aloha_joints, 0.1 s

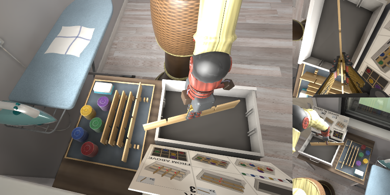R joints 18 28 37 86 -1 29 72, 568 -177 160, -1 -1 -100, 100 1 -1, 5. Torso joints 415. Camera 773 -332 728, -49 1 -87, 22 97 -11
[0.317, 0.487, 0.640, 1.508, -0.013, 0.504, 1.258, 0.04, 0.415]

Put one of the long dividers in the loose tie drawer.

[0.265, 0.493, 0.637, 1.500, -0.013, 0.513, 1.474, 0.00, 0.415]
